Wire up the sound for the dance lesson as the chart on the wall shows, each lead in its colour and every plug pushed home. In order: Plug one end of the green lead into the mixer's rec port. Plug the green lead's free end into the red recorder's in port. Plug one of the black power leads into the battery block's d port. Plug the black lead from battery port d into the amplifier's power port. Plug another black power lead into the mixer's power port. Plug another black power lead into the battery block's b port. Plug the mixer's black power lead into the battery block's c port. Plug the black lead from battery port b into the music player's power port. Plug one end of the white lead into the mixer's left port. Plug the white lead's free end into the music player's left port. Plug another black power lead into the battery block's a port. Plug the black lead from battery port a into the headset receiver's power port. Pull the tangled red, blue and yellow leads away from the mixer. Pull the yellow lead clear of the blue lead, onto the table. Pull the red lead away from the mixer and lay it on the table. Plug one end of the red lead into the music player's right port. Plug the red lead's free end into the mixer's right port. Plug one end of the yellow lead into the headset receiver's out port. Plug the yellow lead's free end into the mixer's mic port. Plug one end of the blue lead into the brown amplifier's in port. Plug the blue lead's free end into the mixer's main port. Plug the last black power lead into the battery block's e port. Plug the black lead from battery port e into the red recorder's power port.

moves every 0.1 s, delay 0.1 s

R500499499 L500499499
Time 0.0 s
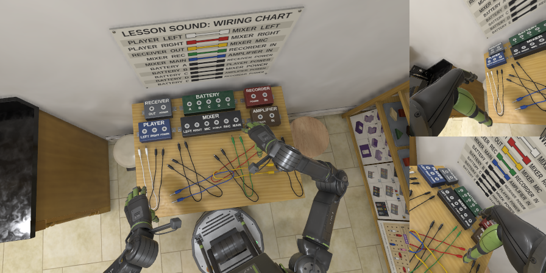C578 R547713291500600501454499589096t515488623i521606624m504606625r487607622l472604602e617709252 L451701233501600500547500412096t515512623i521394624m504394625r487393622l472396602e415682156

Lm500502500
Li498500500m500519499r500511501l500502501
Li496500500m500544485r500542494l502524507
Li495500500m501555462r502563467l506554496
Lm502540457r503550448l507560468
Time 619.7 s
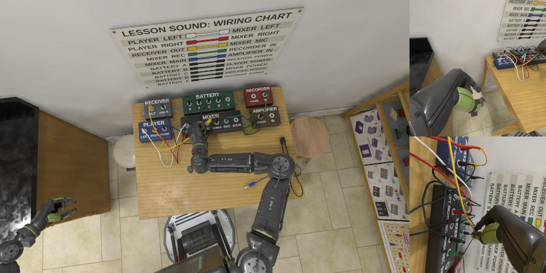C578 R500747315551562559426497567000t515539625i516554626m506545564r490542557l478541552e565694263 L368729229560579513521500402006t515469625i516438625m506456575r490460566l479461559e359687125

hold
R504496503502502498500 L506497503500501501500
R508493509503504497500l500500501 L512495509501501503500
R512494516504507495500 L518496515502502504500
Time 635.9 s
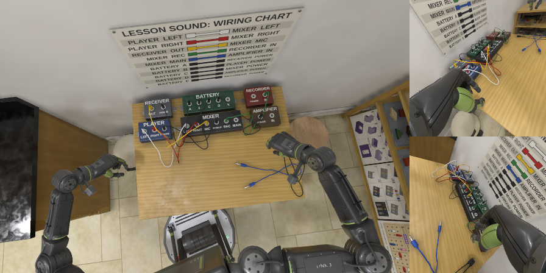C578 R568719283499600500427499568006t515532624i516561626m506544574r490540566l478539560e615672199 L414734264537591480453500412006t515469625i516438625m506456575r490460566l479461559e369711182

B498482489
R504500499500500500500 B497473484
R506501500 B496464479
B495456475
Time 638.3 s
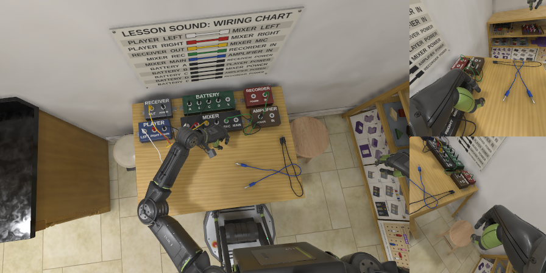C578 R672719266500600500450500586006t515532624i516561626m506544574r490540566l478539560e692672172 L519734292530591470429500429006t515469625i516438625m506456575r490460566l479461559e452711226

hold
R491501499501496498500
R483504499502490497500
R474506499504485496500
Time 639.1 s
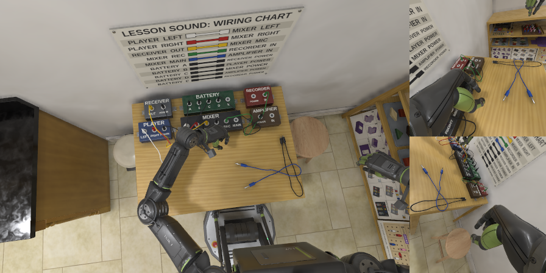C578 R656724267508599510424499565006t515532624i516561626m506544574r490540566l478539560e693674177 L519734292530591470429500429006t515469625i516438625m506456575r490460566l479461559e452711226

R456512499509475496500
R456512499509475497500
R456513499510475497500
R457513499510475498500
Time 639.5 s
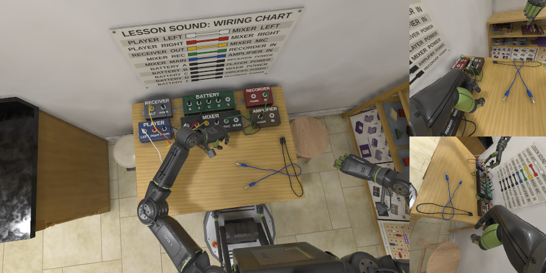C578 R637730268508596526405499532006t515532624i516561626m506544574r490540566l478539560e694677185 L519734292530591470429500429006t515469625i516438625m506456575r490460566l479461559e452711226

R457513499510475499500
R458514499510475500500
R459514500510475501500
R459514500510475502500
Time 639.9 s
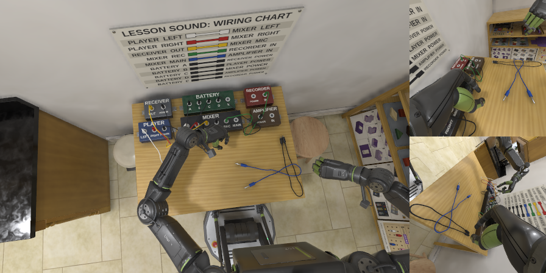C578 R618736268496591541400499493006t515532624i516561626m506544574r490540566l478539560e694683197 L519734292530591470429500429006t515469625i516438625m506456575r490460566l479461559e452711226

R459515500510475503500
R460515500509475504500
R460515500508475505500e485520535
R460517501508476505500
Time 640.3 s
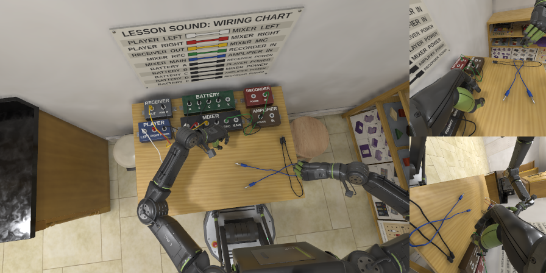C578 R599743269474584548410497456006t515532624i516561626m506544574r490540566l478539560e690692211 L519734292530591470429500429006t515469625i516438625m506456575r490460566l479461559e452711226

R460517502509476506500
R460518501508475507500
R460519502507476507500
R460521502506476508500
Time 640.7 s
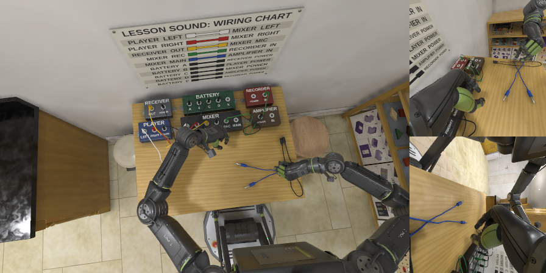C578 R581751270449575543433497426006t515532624i516561626m506544574r490540566l478539560e681703226 L519734292530591470429500429006t515469625i516438625m506456575r490460566l479461559e452711226

R462521503505476508500
R466521502504479507500e463524525
R471521501503482506500
R478518501503487505500
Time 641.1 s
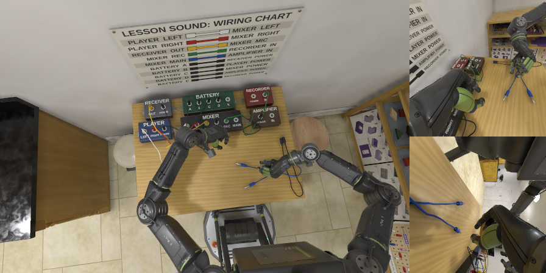C578 R564760271429566526462496408006t515532624i516561626m506544574r490540566l478539560e665716238 L518734292530591470429500429006t515469625i516438625m506456575r490460566l479461559e452711226

R484516501502491504500
R491513500501495502500
R496511499501497501500
R499506499
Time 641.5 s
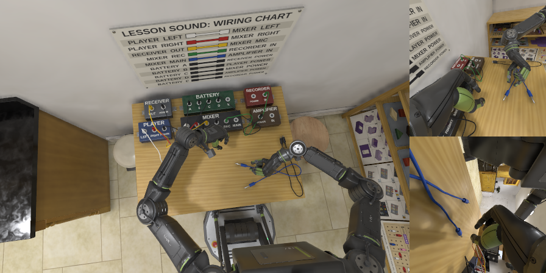C578 R558767272423561518474496404006t515532624i516561626m506544574r490540566l478539560e655722242 L518734292530591470429500429006t515469625i516438625m506456575r490460566l479461559e452711226

R500502499
hold
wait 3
R501499500
R502499500
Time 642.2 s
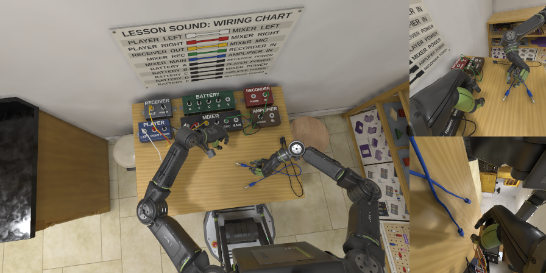C578 R558769272423561518475497403006t515532624i516561626m506544574r490540566l478539560e654723242 L518734292530591470429500429006t515469625i516438625m506456575r490460566l479461559e452711226

hold
hold
hold
R500505500500499500500
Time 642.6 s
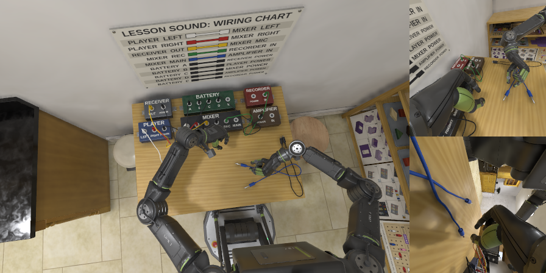C578 R558769272423561518475497403006t515532624i516561626m506544574r490540566l478539560e654723242 L518734292530591470429500429006t515469625i516438625m506456575r490460566l479461559e452711226

R500512501500498500500
R500518501500497500500
R500520500500497500500
R500517500e492504503
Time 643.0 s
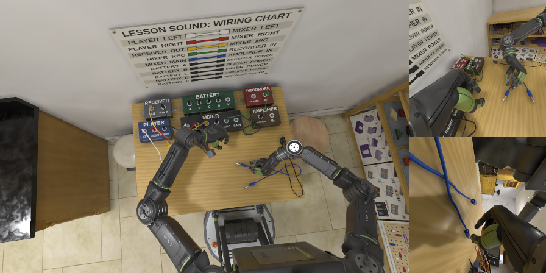C578 R558775273422561515478496403006t515532624i516561626m506544574r490540566l478539560e651725242 L518734292530591470429500429006t515469625i516438625m506456575r490460566l479461559e452711226

R500512499e495502502
R501507499
R501505499
R501504499
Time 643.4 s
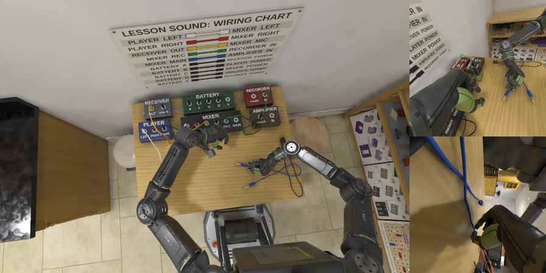C578 R558780273422561515478496402006t515532624i516561626m506544574r490540566l478539560e649727242 L518734292530591470429500429006t515469625i516438625m506456575r490460566l479461559e452711226

R500503499
hold
R500502499500500499500
Rt502499501
hold
Rt502505501i501495500
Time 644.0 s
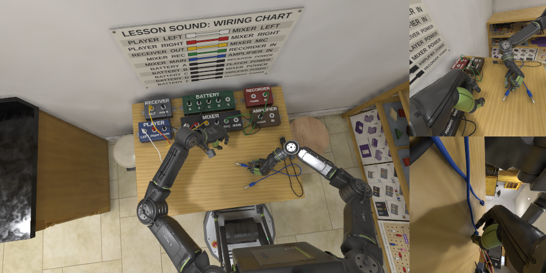C578 R558781273422561515478496402005t513532624i515562626m506544574r490540566l478539560e649727242 L518734292530591470429500429006t515469625i516438625m506456575r490460566l479461559e452711226

Rt502505500
Rt502507500i501493500
Rt501507499i501492499
R500502499t501506500i501491499
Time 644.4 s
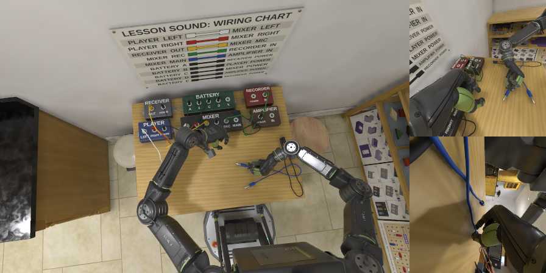C578 R558781273422561515479496402000t514537625i515559627m506544574r490540566l478539560e649727242 L518734292530591470429500429006t515469625i516438625m506456575r490460566l479461559e452711226

Rt501504499i501492498
Rt501508497i502487496m500500498r500500498l501500499
Rt502514495i503482494m500500497r500500497l501500497
Rt502514495i503482494m500500497 L501499499
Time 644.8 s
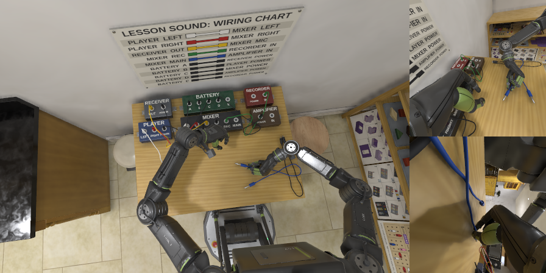C578 R558781272422561515479496402000t515541624i516556627m506544573r490540565l479539559e648727242 L518734292530591470429500429006t515469625i516438625m506456575r490460566l479461559e452711226

Rm500500497r500500497l501500497
Ri503483494m500500497r500500497
Rm500500497r500500497l500500498
Rm500500497r500500497l500500498
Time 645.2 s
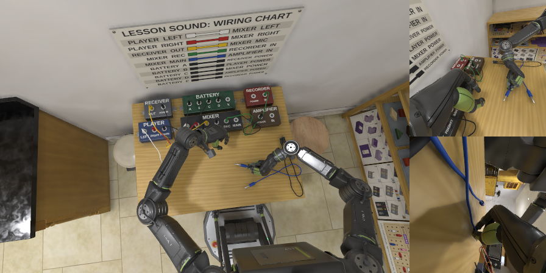C578 R558781272422561515479496402000t515542624i516554626m506544569r490540562l479539555e648727242 L519734292530591470429500429006t515469625i516438625m506456575r490460566l479461559e452711226

R501502500t502514495i503483494m500500497l500500498
R501500500t502515494i503482493m500500497r500501497l500501498
R501498500m500500497l500501498
R501495500
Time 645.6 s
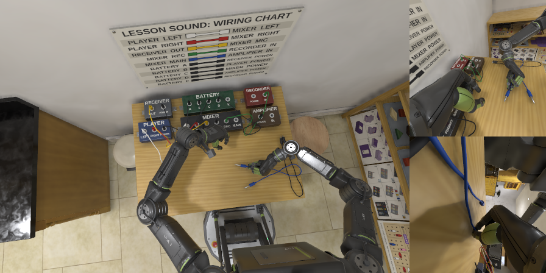C578 R558781273422561515479496402000t515542624i516553626m506544565r490541558l479540553e648727242 L519734292530591470429500429006t515469625i516438625m506456575r490460566l479461559e452711226

R501491499t501513496i503485495m500501498r499501498l500501499
R500489499t501509497i502490496l500501499
R500488499t500507498i501491497m500501500r500502499
R501488499t500507498m500500501r500501501l500500501
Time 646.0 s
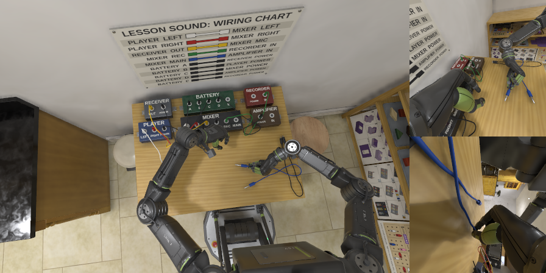C578 R558777273423562515478497402000t516542624i517554626m506545563r490542556l478541551e650726242 L519734292530591470429500429006t515469625i516438625m506456575r490460566l479461559e452711226

R501489499
R500493499m500499501
hold
Rm500500501
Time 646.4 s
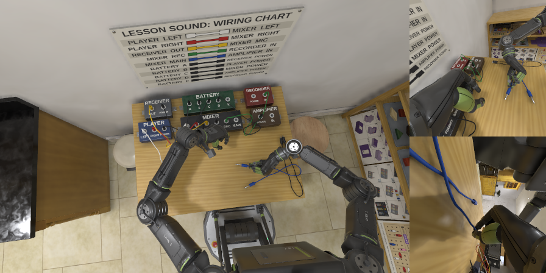C578 R558774273423562515478497402000t515542624i516554626m507544564r490542557l478541552e651725242 L519734292530591470429500429006t515469625i516438625m506456575r490460566l479461559e452711226

hold
hold
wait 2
R501495499 L501497500
R501492500 L502496501501499500500
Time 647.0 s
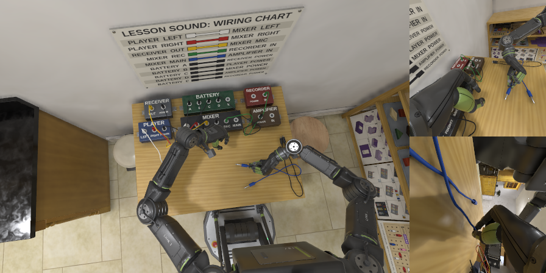C578 R558774273423562515478497402000t515542624i516554626m506544565r490542557l478541552e651725242 L519734292530591470429500429006t515469625i516438625m506456575r490460566l479461559e452711226

R501489502500501501500 L503496502502499500500
R502486503500502501500 L503497503502499500500
R504482507501503501500 L504497504503498500500
R506479513501505502500e507490503 L504498504503498500500
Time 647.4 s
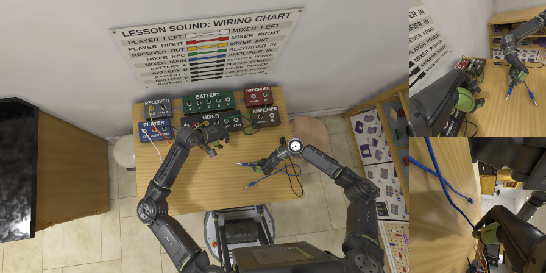C578 R559770274422561516477496403000t515542624i516554626m506544565r490542557l478541552e652724243 L519733293531591472430502428006t515469625i516438625m506456575r490460566l479461559e453711227

R509477522501509503500e508489502 L505499504503498500500
R512477531502512504500e509492499 L505499505503498500500
R514478538503515505500e508494498 L506499505504498500500
R516481543503518505500e507496497 L506499506504497499500
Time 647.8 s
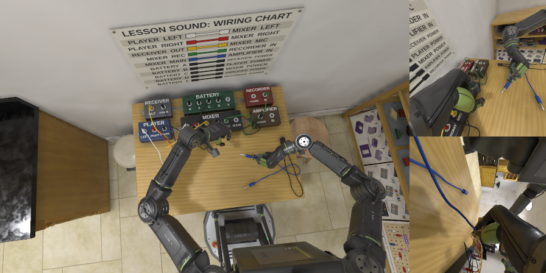C578 R562760284423557527465497406000t515542624i516554626m506544565r490542557l478541552e656719243 L521733296531592477433505426006t515469625i516438625m506456575r490460566l479461559e453712227

R517483545503519505500e504497498 L506499506504497499500
R517486545504519505500t501507497i502489496e502499499 L507500507504497500500
R517487546505519505500t501509497i502487496m500500499 L507501508505497500500
R517489546505519504500t501510496i502486495r500500499l501500499 L507501508505497500500
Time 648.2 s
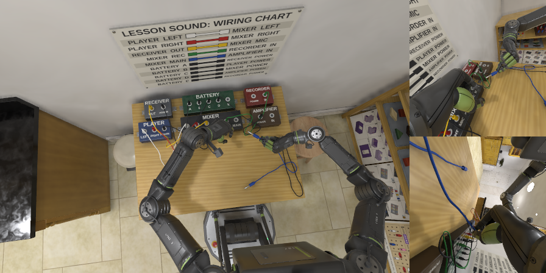C578 R569753304429550550441498419000t515542624i516554626m506544565r490542557l478541552e658718242 L524733300533593484436509424006t515469625i516438625m506456575r490460566l479461559e454712228

R516491546505519504500t501509497i502488496m500500498 L508501508505496500500
R516492545506519504500t501511496i502487495e493501505 L509501509505496500500
R515493544506518503500t501512496i502486495r500501499e491500506 L508501509505496500500
R513494541506517502500t502514495i503484494e489501507 L508501509506496500500
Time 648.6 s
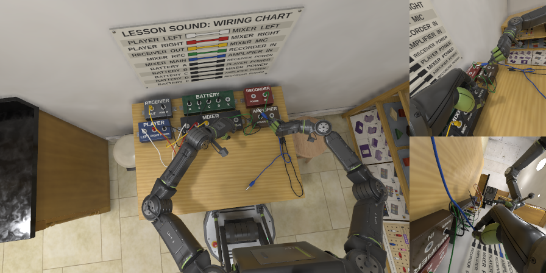C578 R577749326443541571421499438000t515542624i516554626m507545563r490542557l479541551e657719243 L528734304533594492440515422006t515469625i516438625m506456575r490460566l479461559e456714229

R510496532505513502500t501515494i503483493 L508502509506496500500
R507496523503510501500 L508502509506497500500
R504494511498509499500t501513495i502485494m500501500 L508502509505497501500
R500490501494509497500t501511496i502486495 L508503509505496501500
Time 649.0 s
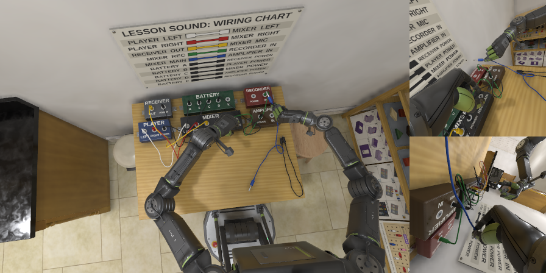C578 R583747342458535584410500456000t515542624i516553626m507545563r490543556l479541551e653719245 L531735309533594502444521420006t515469625i516438625m506456575r490460566l479461559e458715230

R498488497489511495500t501510497i502488496l500501499 L509502509506496500500
R498489496486514495500t501507498i502490497l500501500 L509503508506496500500
R497489497483516495500m500499501r500500501l500500501 L507503509505496501500
R497490497480517496500r500499501e497447518 L507502509505496501500
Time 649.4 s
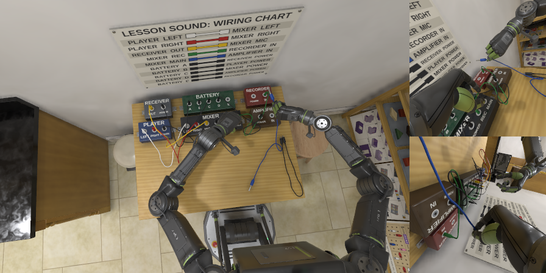C578 R583744342475550583404500472000t515542624i516554626m506545563r490543556l478542551e657709248 L535737314532594511449527419006t515469625i516438625m506456575r490460566l479461559e461717231

R498490497477520498500t501510497i502488496e490446518 L507502509506496500500
R499491497475522499500t501511496i502487495r500500499 L508504509506497500500
R499492497474523500500t501513496i502485495m500501499l500500499 L508504508505497501500
R500493498474523502500t501514495i502484494 L508504509505496501500
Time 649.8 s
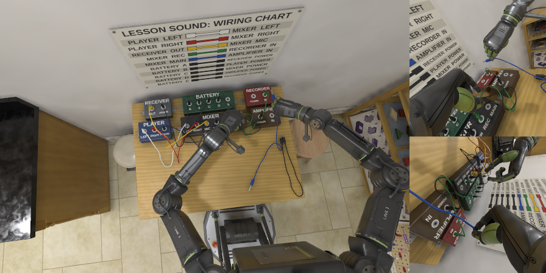C578 R584741341500575566400499501000t516542624i517554626m507544564r490542557l478542552e654687255 L538739319530593520453533418006t515469625i516438625m506456575r490460566l479461559e465720232

R501494499475523505500t501515494i502482493 L508504509505496501500
R501494499475523507500t501511496i502486495 L509504509505496501500
R502496499476523509500t501507498i502490497 L509504508505496501500
R502496499478523511500m500499501r500500501l501500501e484500507 L507505508505496501500
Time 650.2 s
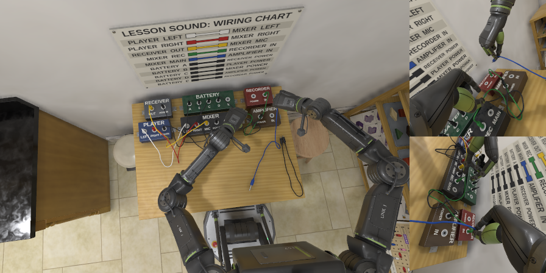C578 R585740339511594531406500535000t515542624i516554626m507545563r490543556l478542551e645680259 L542741324527592528457538418006t515469625i516438625m506456575r490460566l479461559e469722234

R503498498479523513500e489501504 L507504507505497501500
R503499498480523515500m500499502 L507504506505498501500
R504501498481522516500 L506504506504497501500
R505502497483522518500r500500501l500499501 L505504506503497501500
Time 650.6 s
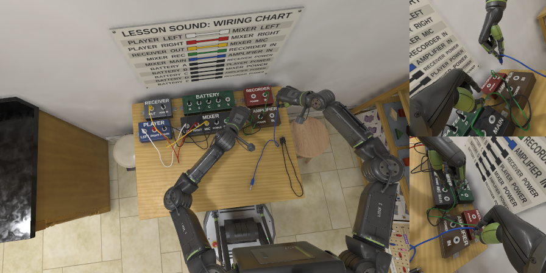C578 R585740338496600497424500565000t515542625i517554626m507544564r490543557l478542552e642681260 L545744328524590536460543419006t515469625i516438625m506456575r490460566l479461559e474725234

R506504497485522519500 L505505505503498500500
R505505496487521519500 L504505504503498500500
R504506496490518517500 L504504503503498501500
R503507496492515514500 L503504503503498501500
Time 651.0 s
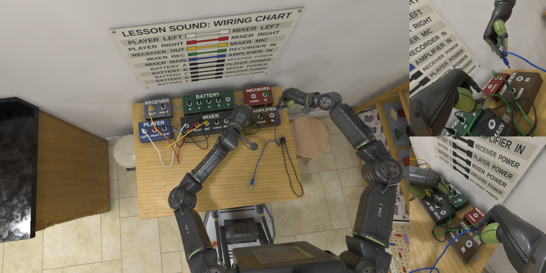C578 R586741337465591480450500586000t515542625i517554626m507544565r490543558l478541553e646686258 L547746331522589540462546420006t515469625i516438625m506456575r490460566l479461559e478728234

R503508497495512512500 L502505503
R501509497497509510500 L502505502501499500500
R501510497498506506500e502509499 L501504501
R500510497499503503500e499506500 L500504500501500500500
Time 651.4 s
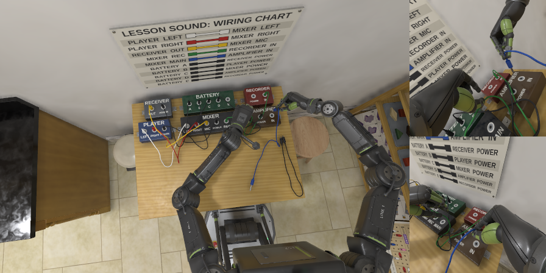C578 R587745336445581481467500594000t515542625i517554626m507544565r490543558l478541553e652692255 L548749333521588543464548420006t515469625i516438625m506456575r490460566l479461559e481730234

R500506498500502502500 L499502499501500500500
R499502498
R499499498500500500500
hold
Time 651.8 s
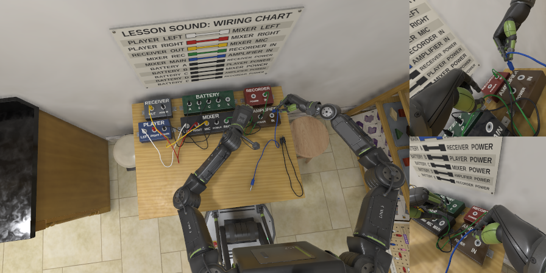C578 R587748336441579482470500595000t515542625i517554626m507544565r490543558l478541553e653694254 L548750333520587544464548420006t515469625i516438625m506456575r490460566l479461559e481731234

hold
hold
R498498498
R497498498 L500498499
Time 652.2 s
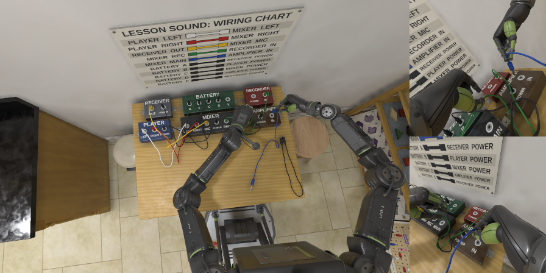C578 R587748336441579482470500595000t515542625i517554626m507544565r490543558l478541553e653694255 L548750333520587544464548420006t515469625i516438625m506456575r490460566l479461559e481731234

hold
hold
hold
hold
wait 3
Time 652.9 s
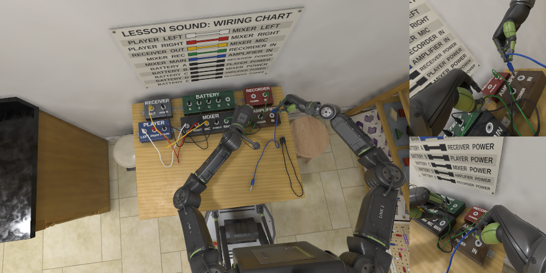C578 R586748336441579482470500595000t515542625i517554626m507544565r490543558l478541553e653694255 L548750333520587544464548420006t515469625i516438625m506456575r490460566l479461559e482730234

hold
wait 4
R501499497 L503499494500496500500
R502500495 L508499489500491500500
R502501495 L512499484500488500500e520517492
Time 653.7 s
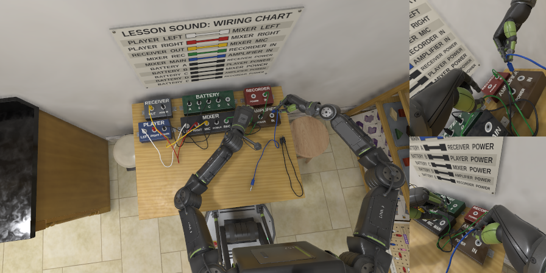C578 R587748335441579482470500595000t515542625i517554626m507544565r490543558l478541553e653694254 L549750332518588545467548419006t515469625i516438625m506456575r490460566l479461559e482732233

R502501495 L514498480501485500500e525518491
R502501496 L516498477501481500500e533520489
R501501496 L519499475500478500500
R501500497 L518498477500480500500
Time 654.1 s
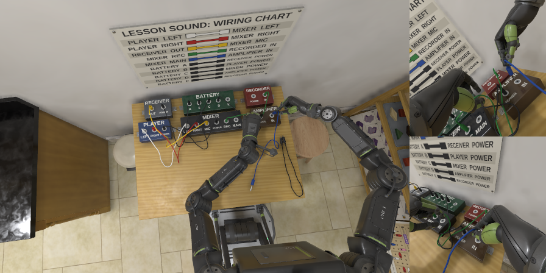C578 R588749334441579482470500595000t515542625i517554626m507544565r490543558l478541553e655694253 L556750324507587548488549414006t515469625i516438625m506456575r490460566l479461559e493740228

R501500497 L516498479500482500500
R501500497 L512499483500486501500e523500500
R500500497 L509499487500490501500e512495506
L504498493500494500500e506495506
